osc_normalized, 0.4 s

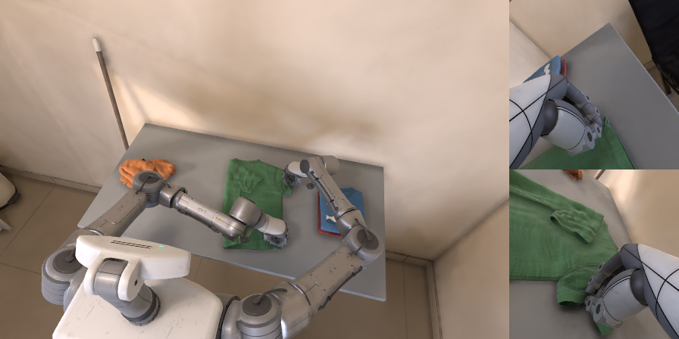R 732 -244 15, 2 4 -100, 41 91 4, 0, tips 18 48 130, 24 62 134, 6 61 133, -11 61 132. L 451 -229 15, 1 -4 -100, -18 98 -4, 0, tips 20 -53 128, 24 -61 134, 6 -58 132, -11 -61 131. Base. Camera -61 -253 1104, 60 13 -79, 22 -97 1

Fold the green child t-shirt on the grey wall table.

[0.010, 0.022, -0.003, 0.000, 0.000, 0.000, 1.00, 0.000, 0.019, -0.004, -0.003, -0.007, -0.005, -0.002, -0.015, -0.001, 0.000, -0.009, 0.000, -0.004, 0.026, -0.007, 0.000, 0.000, 0.000, 1.00, 0.005, -0.008, -0.003, -0.003, 0.007, -0.004, 0.005, 0.010, -0.003, 0.000, 0.022, 0.000, 0.000, 0.000, 0.000]
